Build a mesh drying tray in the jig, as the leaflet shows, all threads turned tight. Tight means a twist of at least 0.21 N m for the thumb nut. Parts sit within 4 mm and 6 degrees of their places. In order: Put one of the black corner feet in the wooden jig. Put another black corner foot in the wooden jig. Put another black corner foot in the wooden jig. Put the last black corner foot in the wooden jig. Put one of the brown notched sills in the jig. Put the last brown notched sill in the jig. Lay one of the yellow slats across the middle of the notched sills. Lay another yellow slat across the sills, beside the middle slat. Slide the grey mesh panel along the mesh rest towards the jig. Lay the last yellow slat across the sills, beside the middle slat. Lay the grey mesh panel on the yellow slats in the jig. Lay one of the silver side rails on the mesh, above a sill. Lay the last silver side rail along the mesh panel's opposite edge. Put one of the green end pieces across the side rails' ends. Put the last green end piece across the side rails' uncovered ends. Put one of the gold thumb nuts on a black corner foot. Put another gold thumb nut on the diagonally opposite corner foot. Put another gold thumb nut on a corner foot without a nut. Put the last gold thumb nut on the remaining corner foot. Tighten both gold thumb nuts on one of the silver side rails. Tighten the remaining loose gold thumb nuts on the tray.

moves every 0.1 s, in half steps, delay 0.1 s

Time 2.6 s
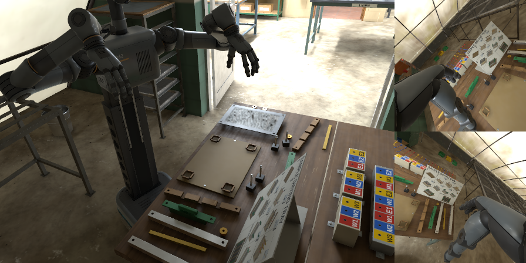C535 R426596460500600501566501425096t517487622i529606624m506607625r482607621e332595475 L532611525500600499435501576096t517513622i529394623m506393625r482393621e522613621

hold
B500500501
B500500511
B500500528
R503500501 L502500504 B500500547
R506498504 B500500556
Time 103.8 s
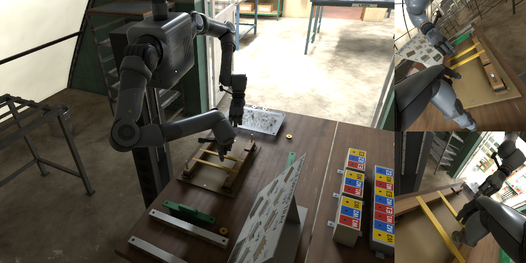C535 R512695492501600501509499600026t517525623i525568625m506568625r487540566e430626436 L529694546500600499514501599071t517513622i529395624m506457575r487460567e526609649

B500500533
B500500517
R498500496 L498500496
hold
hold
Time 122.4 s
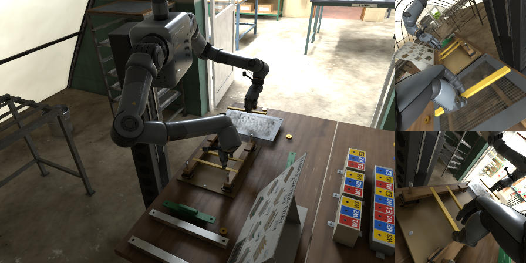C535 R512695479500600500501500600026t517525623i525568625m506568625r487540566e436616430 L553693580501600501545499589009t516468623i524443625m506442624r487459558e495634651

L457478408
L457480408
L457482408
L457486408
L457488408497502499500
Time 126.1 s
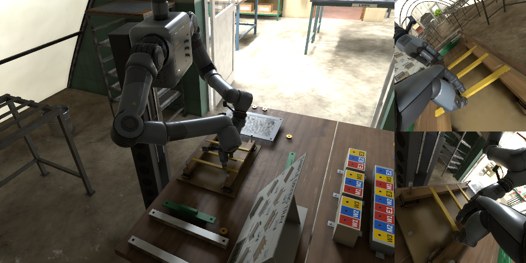C535 R512695479500600500501500600026t517525623i525568625m506568625r487540566e436616430 L523703519499600503543498590009t517468623i524443625m506442624r486457556e499651617

L500506500
hold
hold
hold
Lt501493499i500504499m500503499
L500498500t501500500i500501500m500501500
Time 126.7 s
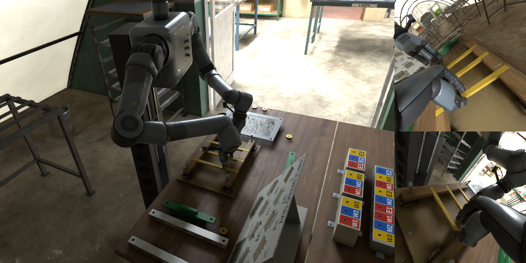C535 R512695479500600500501500600026t517525623i525568625m506568625r487540566e436616430 L523704519499600503543498590009t517468623i524443625m506442624r486457556e499651617

Lt500501500i500499500m500499500
L500496500t500501500i500498500m500498500
Lt500501500i500497500m500497500
L500496500t500502500i500497500m500497500
L498492501t500506500i501491500m500492500r500501504
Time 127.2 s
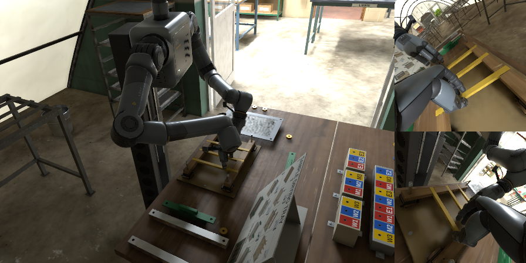C535 R512695479500600500501500600026t517525623i525568625m506568625r487540566e436616430 L523704519499600502543498590014t517471624i525441625m506440625r486457556e499651617

L500486500t500504500r500501505
L501478502r500501505
L501474502r500501505
L500476500r500501505
L500484500r500501504
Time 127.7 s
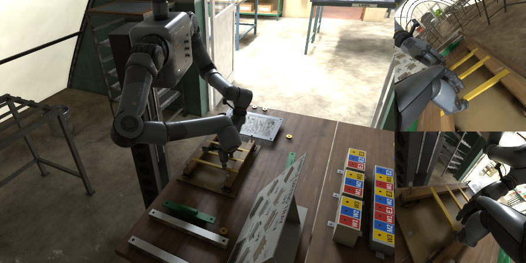C535 R512695479500600500501500600026t517525623i525568625m506568625r487540566e436616430 L523699519499600502543498590026t517475624i525432625m506432625r487459562e499651618

L500492500
hold
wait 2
Lt500503501i501495501m500503498
Lt500515502i502483502m500516486
Lt500528500i503474501m500521471
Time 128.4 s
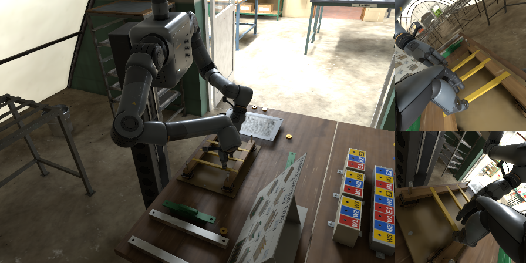C535 R512695479500600500501500600026t517525623i525568625m506568625r487540566e436616430 L523697519499600502543498590027t517476624i526431625m506433624r487460566e500650618

Lt501530498i503470497m500519460
Lt500524496m500508467
Li501489497m500503484
Lm500501494
Lm500500496
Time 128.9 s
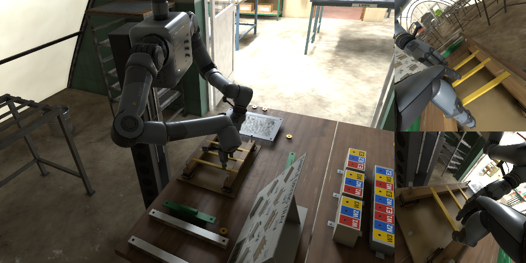C535 R512695479500600500501500600026t517525623i525568625m506568625r487540566e436616430 L523697519499600502543498590068t517511622i529396624m506456579r487460566e500650618

hold
R500494500
R500488500
R500478500
R500468500
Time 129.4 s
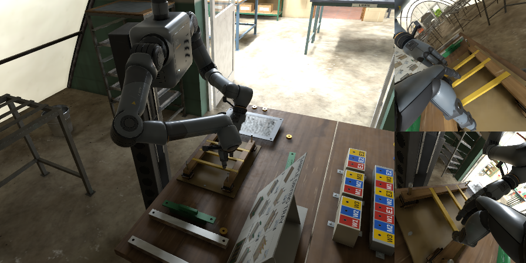C535 R512694479500600500501500600026t517525623i525568625m506568625r487540566e436616430 L523697519499600502543498590071t517513622i529394623m506456575r487460566e500650618

R500470500
R500480500
R500490500
hold
hold
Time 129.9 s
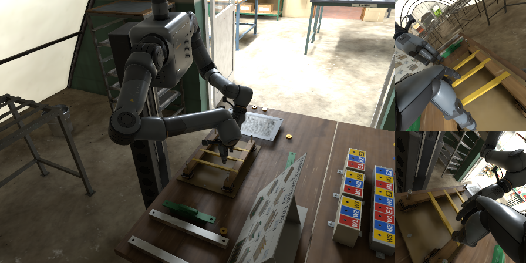C535 R512688479500600500501500600026t517525623i525568625m506568625r487540566e435612428 L523697519499600502543498590071t517513622i529394623m506456575r487460566e500650618

hold
Rt500498501i500503501m500499499
Rt499489502i501514502m500488491
Rt500475501i503526501m500481475
Rt500468498i503528499m500478459
Rt500473497i502523497m500488463
Rt500484497m500498479
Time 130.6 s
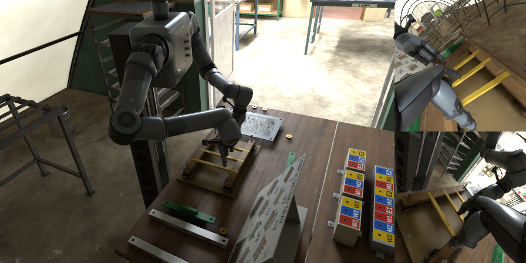C535 R512688479500600500501500600050t517503625i528592626m506547599r487540566e435612428 L523697519499600502543498590071t517513622i529394623m506456575r487460566e500650618

Rm500500491
hold
hold
Rm500500499
Rt500501500i500499500 L498498501t500493502i499505502
R500494500t500504501i499495501 L498494501500498500500t500492502i499507502
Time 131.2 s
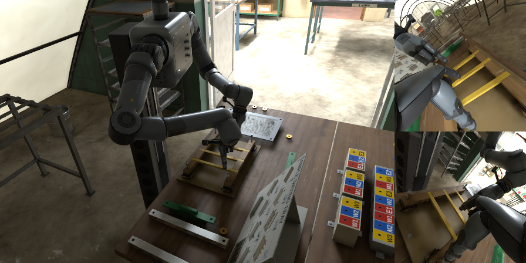C535 R512688479500600500501500600070t517487622i529605624m506544575r487540566e435612428 L523697519499600502543498590071t517513622i529394623m506456575r487460566e500650618

R500488500t500504501 L500488500500496500500t500488503i499510503m500500498r500500499
R498486501t500506502i500497501 L500486500500488500500t500497500i499504500m500501500r500500501
R498488501t500509502i499494501m500500499r500500499 L500488500500478500500t500497501i500502501m500501500r500500501e471508505
R500492500t500503500i500498500m500500499r500500501 L500490500499470498500t500494501i500505501m500500498r500500498
Rt500505501i500496501r500500499 L498488501497466499500t500501499i500500499m500499500r500501500
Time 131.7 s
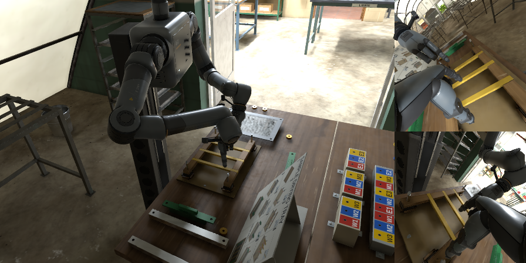C535 R512685479500600500501500600060t517494624i528599625m506544575r487540566e435611428 L523694519499600502534498594057t517503624i528403626m506457575r487460567e497651619

Rt500508501i499492501m500500497r500500497 L498486501497464499500t500498500i500501500r500500499
Rt500499500i500500499m500500501r500500501 L500486500499462498500t500495500i500504500m500500498r500499498
Rt500502500i500498500m500499500r500500501 L500486500500462500500t500503499i500498499m500500501r500499501
Rt500494499i501505499m500500502r500500502 L499486498500464500500t500505499
L499488498499464498500
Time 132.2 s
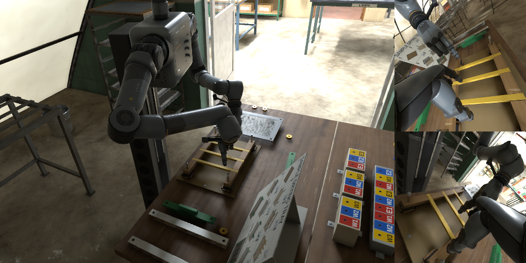C535 R512685479500600500501500600053t517499625i528594625m506544574r487540566e435611428 L523691519498600500500499600050t517498624i528408626m506456573r487459565e485654620

L497486499499462498500
L498486501499462498500e445506483
L498486501499464498500e446504480
L500488500501464497500
L500488500502464499500e466500485
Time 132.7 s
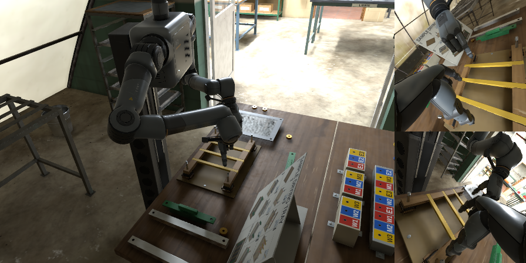C535 R512685479500600500501500600058t517495624i528596625m506544575r487540567e435611428 L523687519499600499465501594058t517504623i528403625m506456575r487459567e471655617

L500488500500466500500e485500496
L500490500499472498500e487500497
L500494500501480497500e492500497
L498496501500488500500e501500502
L500498500500494500500
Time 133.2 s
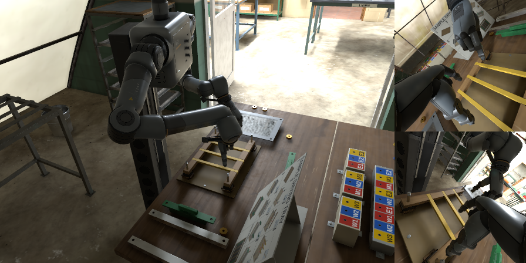C535 R512685479500600500501500600058t517495624i528596625m506544575r487540567e435611428 L523684519500600499441501581058t517504623i528403625m506456575r487459567e465655614

hold
hold
hold
B500500502
B499500508
B498500517
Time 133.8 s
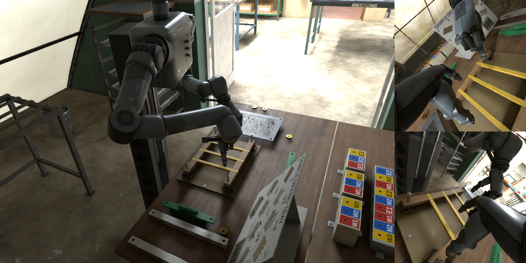C535 R512685479500600500501500600058t517495624i528596625m506544575r487540567e435611428 L523684519500600499438501578058t517504623i528403625m506456575r487459567e466655614

B497500528
B495500537
B494500546
L499498503 B493500553
R501500502 B492500560
